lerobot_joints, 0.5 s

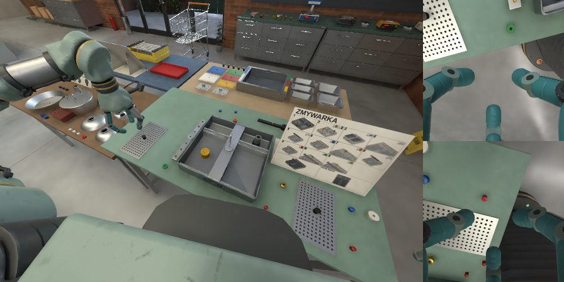R joints 73 115 -82 127 -118 95 15, 196 -529 209, 0 0 -100, -86 51 0, 48, tips 0 -31 147, 28 16 147, -28 16 146. L joints 106 71 -97 114 -121 118 -86, 409 384 289, 0 0 -100, 0 -100 0, 46, tips 0 31 147, 27 -16 147, -27 -15 147. Torso joints 481. Base. Camera 98 14 661, 62 13 -78, 20 -98 0
{"right_j1.pos": 72.6, "right_j2.pos": 114.8, "right_j3.pos": -82.4, "right_j4.pos": 127.3, "right_j5.pos": -117.5, "right_j6.pos": 94.6, "right_j7.pos": 15.1, "right_grip.pos": 33, "right_thumb_x.pos": 0.0, "right_thumb_y.pos": -31.5, "right_thumb_z.pos": 146.7, "right_index_x.pos": 27.8, "right_index_y.pos": 16.0, "right_index_z.pos": 146.5, "right_middle_x.pos": -27.6, "right_middle_y.pos": 15.8, "right_middle_z.pos": 146.2, "left_j1.pos": 106.5, "left_j2.pos": 70.6, "left_j3.pos": -97.1, "left_j4.pos": 113.5, "left_j5.pos": -121.1, "left_j6.pos": 117.6, "left_j7.pos": -86.4, "left_grip.pos": 32, "left_thumb_x.pos": 0.0, "left_thumb_y.pos": 30.7, "left_thumb_z.pos": 146.6, "left_index_x.pos": 27.1, "left_index_y.pos": -15.8, "left_index_z.pos": 146.7, "left_middle_x.pos": -26.8, "left_middle_y.pos": -15.4, "left_middle_z.pos": 146.7, "t1.pos": 481.1, "forward.pos": 0.0, "left.pos": 0.0, "turn_left.pos": 0.0}

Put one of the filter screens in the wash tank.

{"right_j1.pos": 70.8, "right_j2.pos": 97.7, "right_j3.pos": -90.7, "right_j4.pos": 129.8, "right_j5.pos": -126.3, "right_j6.pos": 87.1, "right_j7.pos": 38.4, "right_grip.pos": 27, "right_thumb_x.pos": 0.0, "right_thumb_y.pos": -27.0, "right_thumb_z.pos": 146.7, "right_index_x.pos": 23.8, "right_index_y.pos": 14.0, "right_index_z.pos": 146.5, "right_middle_x.pos": -23.3, "right_middle_y.pos": 13.7, "right_middle_z.pos": 146.2, "left_j1.pos": 106.5, "left_j2.pos": 70.6, "left_j3.pos": -97.1, "left_j4.pos": 113.5, "left_j5.pos": -121.1, "left_j6.pos": 117.6, "left_j7.pos": -86.4, "left_grip.pos": 32, "left_thumb_x.pos": 0.0, "left_thumb_y.pos": 30.9, "left_thumb_z.pos": 146.7, "left_index_x.pos": 26.7, "left_index_y.pos": -15.5, "left_index_z.pos": 146.1, "left_middle_x.pos": -26.4, "left_middle_y.pos": -15.1, "left_middle_z.pos": 146.1, "t1.pos": 481.1, "forward.pos": 0.0, "left.pos": 0.0, "turn_left.pos": 0.0}
